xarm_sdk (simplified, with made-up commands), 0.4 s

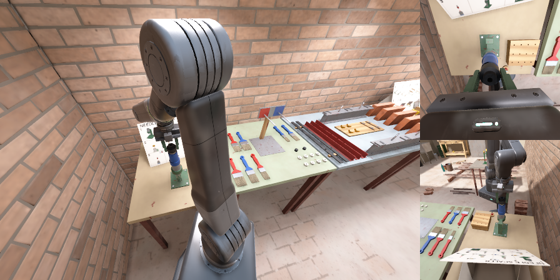R 359 292 289, 0 0 -100, 47 -88 0, 45. Base. Camera -87 17 768, 74 14 -66, 19 -98 0
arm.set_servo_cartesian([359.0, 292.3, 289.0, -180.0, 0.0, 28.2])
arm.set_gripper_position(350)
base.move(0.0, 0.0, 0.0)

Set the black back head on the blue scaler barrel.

arm.set_servo_cartesian([358.7, 292.3, 283.5, -179.9, 0.0, 28.2])
arm.set_gripper_position(273)
base.move(0.1, 0.0, 0.0)
